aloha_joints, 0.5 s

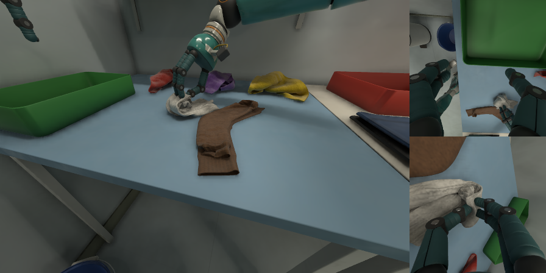R joints 88 56 -66 76 -56 70 102, 546 -97 61, -20 64 -74, -22 71 67, 3, tips 0 -18 145, 12 1 147, -12 2 146. L joints 104 60 -61 81 -88 101 10, 583 221 186, 1 0 -100, 82 -57 1, 100, tips 0 59 146, 12 -58 147, -12 -58 147. Torso joints 410. Base. Head -20 35. Camera 182 -30 175, 77 -28 -58, -34 -94 0
[1.817, 1.047, -1.058, 1.406, -1.542, 1.767, 0.172, 0.79, 0.000, 0.059, 0.146, 0.012, -0.058, 0.147, -0.012, -0.058, 0.147, 1.540, 0.980, -1.160, 1.329, -0.978, 1.225, 1.775, 0.02, 0.000, -0.018, 0.145, 0.012, 0.001, 0.147, -0.012, 0.002, 0.146, 0.410, 0.000, 0.000, 0.000, -0.349, 0.619]

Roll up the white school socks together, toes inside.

[1.817, 1.046, -1.058, 1.405, -1.542, 1.767, 0.172, 0.79, 0.000, 0.059, 0.146, 0.012, -0.058, 0.147, -0.012, -0.058, 0.147, 1.451, 0.959, -1.099, 1.192, -0.872, 1.278, 1.606, 0.00, 0.000, -0.014, 0.144, 0.012, -0.003, 0.144, -0.012, -0.003, 0.144, 0.410, 0.000, 0.000, 0.000, -0.348, 0.619]
